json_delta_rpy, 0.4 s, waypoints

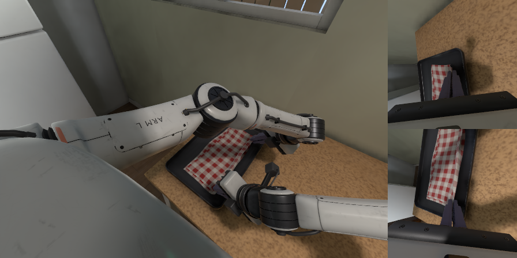R 359 104 811, 24 49 -84, -7 -85 -52, 4. L 630 83 812, 33 47 -82, -7 -85 -52, 3. Base. Camera 135 46 1336, 56 39 -73, 58 -82 0

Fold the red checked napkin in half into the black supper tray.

{"right": {"position": {"x": -0.2, "y": 0.0, "z": 0.3}, "rotation": {"roll": 0.0, "pitch": 0.1, "yaw": 0.0}, "grip": 0.13}, "left": {"position": {"x": 0.5, "y": -0.2, "z": 0.0}, "rotation": {"roll": 0.0, "pitch": 0.0, "yaw": -0.1}, "grip": 0.12}}
